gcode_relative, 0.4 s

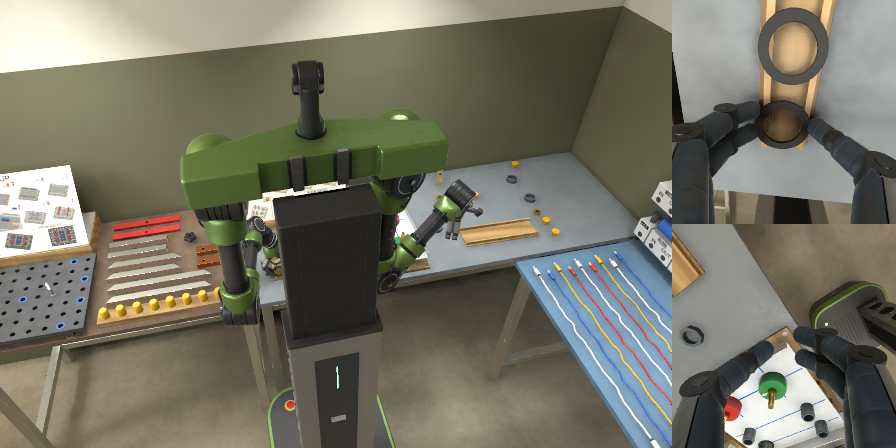R 241 -506 201, 0 0 -100, -88 47 0, 18, tips 0 -18 145, 12 17 147, -12 17 146. L 377 94 24, 0 0 -100, 6 -100 0, 42, tips 0 30 145, 12 -29 146, -12 -30 146. Base. Camera -907 151 1423, 72 -15 -68, -23 -97 -2

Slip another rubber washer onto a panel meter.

T1 G91 G1 X0.0 Y0.0 Z0.0 A0.0 B0.0 C0.0 S18.0
T2 G91 G1 X-1.6 Y-12.7 Z64.4 A0.0 B0.0 C-2.8 S27.0
T2 M100 (thumb) 0.0 5.6 1.2
T2 M100 (index) 0.0 -3.6 0.2
T2 M100 (middle) 0.0 -3.7 0.3
